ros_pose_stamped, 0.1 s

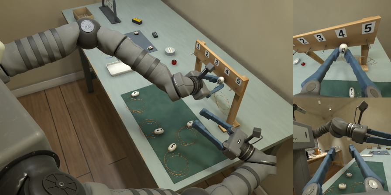R 571 -196 199, -24 90 35, 97 25 1, 47. L 763 -124 201, 90 -9 -42, -27 -87 -40, 17. Camera 41 -497 870, 48 53 -70, 73 -68 -1
right_pose: {position: {x: 0.5710, y: -0.1964, z: 0.1993}, orientation: {x: -0.346, y: -0.452, z: -0.503, w: 0.650}}
right_gripper: {position: 0.0467}
left_pose: {position: {x: 0.7630, y: -0.1237, z: 0.2011}, orientation: {x: -0.810, y: 0.232, z: -0.529, w: 0.097}}
left_gripper: {position: 0.0167}

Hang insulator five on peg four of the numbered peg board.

right_pose: {position: {x: 0.5711, y: -0.1964, z: 0.1992}, orientation: {x: -0.346, y: -0.452, z: -0.503, w: 0.650}}
left_pose: {position: {x: 0.7630, y: -0.1237, z: 0.2001}, orientation: {x: -0.811, y: 0.232, z: -0.529, w: 0.097}}
left_gripper: {position: 0.0338}
